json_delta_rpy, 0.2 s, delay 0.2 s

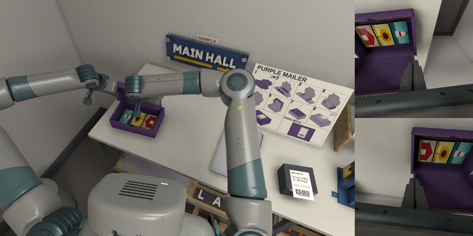R 649 74 168, 49 -14 -86, 30 95 1, 2. L 694 271 168, 50 -9 -86, 16 99 -1, 2. Base. Camera -9 -68 924, 61 4 -79, 7 -100 1

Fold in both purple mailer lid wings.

{"right": {"position": {"x": -12.7, "y": 2.3, "z": -14.4}, "rotation": {"roll": -1.3, "pitch": -6.3, "yaw": 0.1}, "grip": 0.00}, "left": {"position": {"x": -12.4, "y": 2.7, "z": -15.3}, "rotation": {"roll": -1.5, "pitch": -6.4, "yaw": 0.1}, "grip": 0.00}}
